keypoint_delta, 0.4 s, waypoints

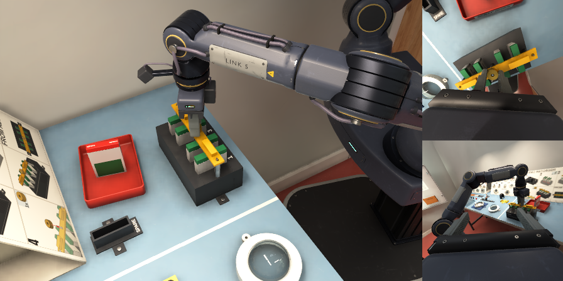R 243 418 875, -36 15 -92, -92 13 38, 110. L -53 621 619, 0 100 0, 5 0 100, 25. Camera 1603, -2 73 68, 100 3 0

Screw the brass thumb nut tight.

R500500500500500500500500500 L500500500501500525499500475
